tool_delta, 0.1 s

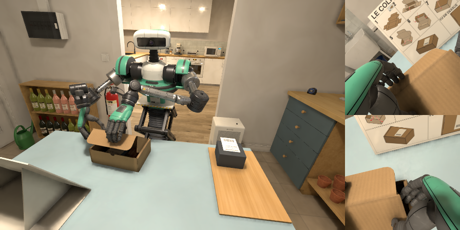R -328 410 640, 72 69 4, -54 60 -60, 39, tips 15 21 124, 21 74 126, 4 74 125, -13 75 122, -27 77 109. L -223 382 586, -4 99 -9, 36 10 93, 68, tips 15 -6 124, 21 -88 125, 4 -88 125, -12 -88 122, -28 -90 109. Base. Camera 1341, 2 43 90, 100 -4 0

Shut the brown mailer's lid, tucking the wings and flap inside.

R495501487500500500496t499503499i500498500m500501500r500500500l500500500 L501509512489500500499t501499500i500500500r500500500l500500500
